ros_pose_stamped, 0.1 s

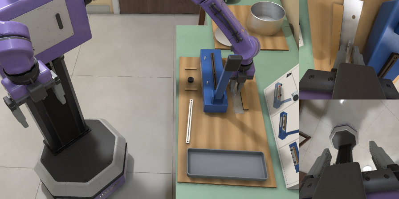R 396 -153 371, 0 0 -100, 0 -100 0, 94. L 544 515 44, 1 0 -100, -71 -70 0, 18. Base. Camera 916 -249 957, -48 41 -78, 67 74 -3
right_pose: {position: {x: 0.3960, y: -0.1530, z: 0.3712}, orientation: {x: 1.000, y: 0.000, z: 0.000, w: 0.000}}
right_gripper: {position: 0.0940}
left_pose: {position: {x: 0.5443, y: 0.5154, z: 0.0436}, orientation: {x: 0.923, y: -0.386, z: 0.003, w: 0.000}}
left_gripper: {position: 0.0182}
base: {forward: 0.0000, left: 0.0000, turn_left: 0.000}

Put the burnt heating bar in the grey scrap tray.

right_pose: {position: {x: 0.3954, y: -0.1533, z: 0.3714}, orientation: {x: 1.000, y: 0.000, z: 0.000, w: 0.000}}
left_pose: {position: {x: 0.5122, y: 0.5256, z: 0.0934}, orientation: {x: 0.922, y: -0.386, z: 0.025, w: 0.009}}
left_gripper: {position: 0.0242}
